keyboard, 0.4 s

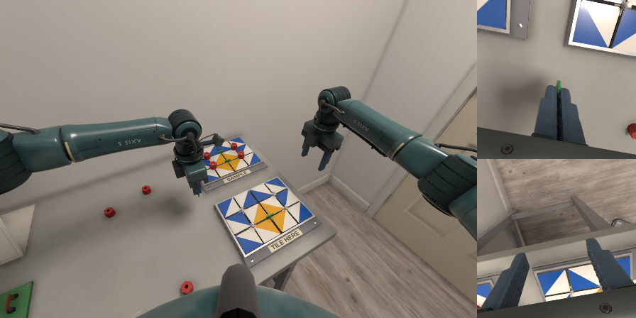R 243 451 490, -1 100 0, 49 1 -87, 66. L -119 456 374, -1 100 0, 44 0 -90, 3. Base. Head 0 42. Camera 571, 0 67 74, 100 0 0

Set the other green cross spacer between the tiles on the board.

L> d102 w10 q1 x3
